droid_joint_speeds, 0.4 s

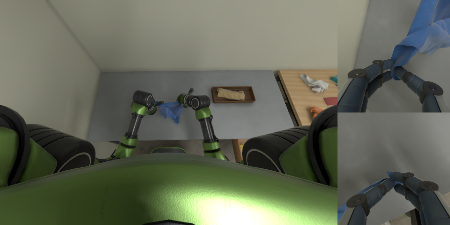R joints -13 -15 120 29 -65 123, 448 -94 1040, 27 0 -96, -44 -89 -13, 0, tips 0 -7 146, 12 6 147, -12 7 147. L joints -18 -11 119 11 -107 35, 448 107 1039, 59 0 -81, -77 -29 -56, 0, tips 0 9 146, 12 -7 147, -12 -8 147. Torso joints 822. Base. Head 0 69. Camera 88 0 1802, 36 0 -93, 0 -100 0

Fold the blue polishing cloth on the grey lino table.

[-0.05, -0.05, 0.28, -0.16, 0.00, 0.27, 1.00, 0.000, 0.000, 0.000, 0.000, 0.000, 0.000, 0.000, 0.000, 0.000, -0.11, -0.10, 0.30, -0.16, 0.01, -0.04, 1.00, 0.000, 0.000, 0.000, 0.000, 0.000, 0.000, 0.000, 0.000, 0.000, 0.000, 0.000, 0.000, 0.000, 0.00, 0.00]
